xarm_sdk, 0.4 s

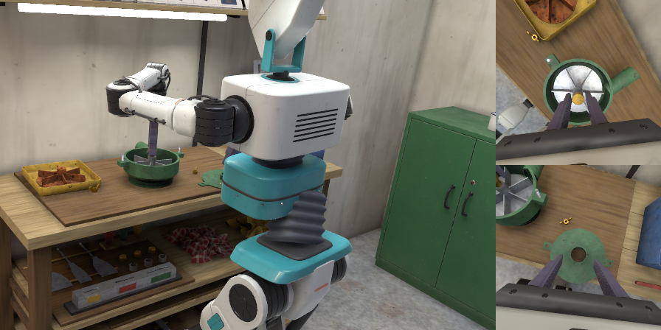R 383 -195 96, 34 2 -94, 5 -100 0, 77. L 541 40 120, 0 0 -100, 84 -54 0, 34. Base. Camera -802 1047 708, 63 -70 -34, -71 -70 12
right.set_servo_cartesian([383.4, -195.5, 96.1, -179.8, -20.1, 2.7])
right.set_gripper_position(515)
left.set_servo_cartesian([541.1, 40.2, 120.1, 180.0, 0.2, 57.2])
left.set_gripper_position(229)
base.move(0.0, 0.0, 0.0)

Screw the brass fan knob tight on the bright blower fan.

right.set_servo_cartesian([383.6, -195.5, 96.1, -179.8, -20.1, 2.7])
left.set_servo_cartesian([540.9, 40.2, 119.8, 180.1, -0.1, 67.6])
left.set_gripper_position(24)
base.move(-0.2, 0.0, 0.0)
